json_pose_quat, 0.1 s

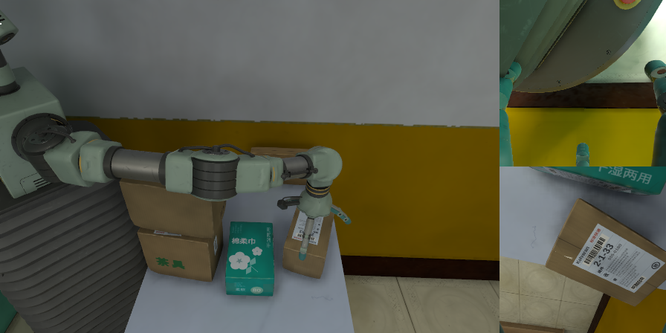R 506 -594 881, 0 0 -100, 89 47 0, 142, tips 0 -108 127, 95 55 129, -96 55 128. L 46 232 378, 12 0 -99, -94 32 -11, 142, tips 0 82 147, 71 -41 147, -71 -41 147. Camera -48 -934 1598, 54 57 -62, 73 -68 1
{"right": {"position": [0.506, -0.594, 0.881], "rotation": [0.001, -0.517, -0.856, -0.001], "gripper": 0.142, "thumb": [0.000, -0.108, 0.127], "index": [0.095, 0.055, 0.129], "middle": [-0.096, 0.055, 0.128]}, "left": {"position": [0.046, 0.232, 0.378], "rotation": [0.050, -0.582, 0.811, -0.035], "gripper": 0.142, "thumb": [0.000, 0.082, 0.147], "index": [0.071, -0.041, 0.147], "middle": [-0.071, -0.041, 0.147]}}

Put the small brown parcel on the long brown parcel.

{"right": {"position": [0.507, -0.593, 0.838], "rotation": [0.001, -0.514, -0.858, -0.001], "thumb": [0.000, -0.109, 0.126], "index": [0.096, 0.055, 0.128]}, "left": {"position": [0.045, 0.232, 0.378]}}
